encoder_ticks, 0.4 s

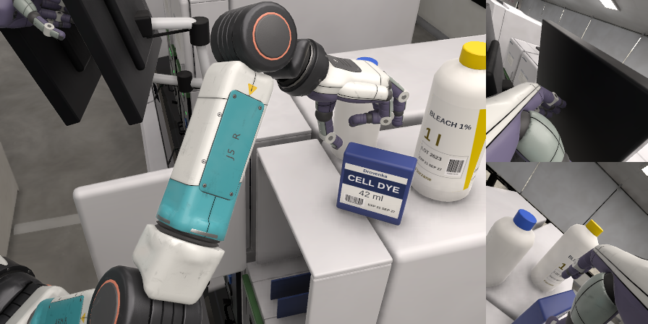R joints 9 128 31 71 88 -92 30, 349 -568 1789, 20 -20 -96, 70 -65 29, 63, tips 15 11 122, 24 83 124, 6 96 123, -9 32 78, -18 32 69. L joints 127 39 -58 107 -97 85 -56, 399 20 1803, 36 -83 -43, -92 -40 0, 93, tips 15 10 122, 21 -103 119, 4 -105 123, -13 -106 119, -28 -102 98. Torso joints 687. Camera -200 -714 2166, 67 41 -62, 51 -86 -1
2150,3499,2403,2858,3046,1005,2395,63,15,11,122,24,83,124,6,96,123,-9,32,78,-18,32,69,3496,2487,1387,3264,940,3019,1416,93,15,10,122,21,-103,119,4,-105,123,-13,-106,119,-28,-102,98,687

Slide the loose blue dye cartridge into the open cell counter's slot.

2147,3504,2417,2885,3066,1013,2155,53,15,20,121,23,81,123,6,88,123,-9,31,77,-18,33,71,3496,2488,1387,3264,940,3019,1416,93,15,10,122,21,-103,119,4,-105,123,-13,-106,119,-28,-102,98,687
